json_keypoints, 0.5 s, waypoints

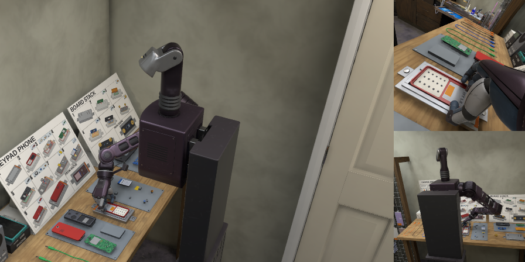R 302 -73 871, -31 3 -95, 0 100 3, 25, tips 13 13 91, 13 65 92, 5 37 60, -8 35 53, -18 34 47. Base. Camera -373 1086 2077, 25 -81 -53, -93 -34 9
{"arm": {"points": [339.1, -76.2, 985.3, 301.7, -95.7, 870.7, 301.8, -50.5, 871.9], "thumb": [13.3, 13.3, 90.8], "index": [13.2, 65.4, 91.6], "middle": [5.0, 36.9, 60.1], "ring": [-8.1, 34.9, 52.6], "little": [-18.4, 34.0, 47.1]}, "base": [0.0, 0.0, 0.000]}

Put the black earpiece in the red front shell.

{"arm": {"points": [337.0, -79.3, 997.2, 300.0, -89.4, 882.6, 301.1, -61.0, 883.3], "thumb": [14.8, 24.5, 90.8], "index": [15.2, 53.5, 91.5], "middle": [5.0, 36.9, 61.5], "ring": [-8.0, 33.6, 55.6], "little": [-17.4, 33.0, 49.3]}}
